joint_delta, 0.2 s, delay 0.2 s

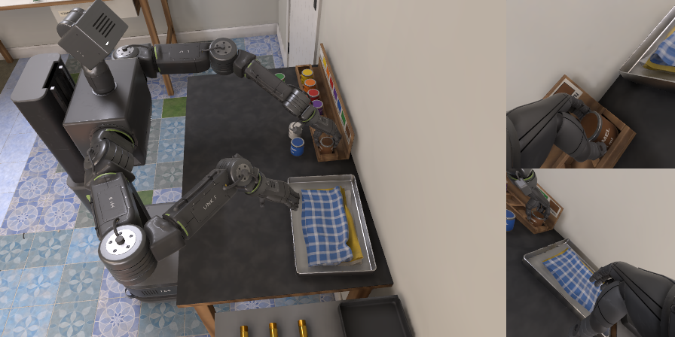R joints 122 73 -120 124 64 -61 58, 499 -292 151, 5 0 -100, 100 0 5, 72, tips 13 -3 104, 17 82 105, 3 82 105, -11 82 102, -23 82 89. L joints 89 7 -107 54 68 -43 50, 703 -7 48, 9 -1 -100, -97 24 -9, 40, tips 13 -14 104, 18 -68 105, 3 -66 105, -11 -59 102, -23 -61 91. Torso joints 635. Base. Camera 431 -829 998, 1 62 -79, 100 -8 -5

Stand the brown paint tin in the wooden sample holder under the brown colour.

R500500500500500500500501t500499500i500501500m500500500r500500500l500500500 L500500499501498501502509t500507500i500494500m500493500r500490500l500491500 B500500500
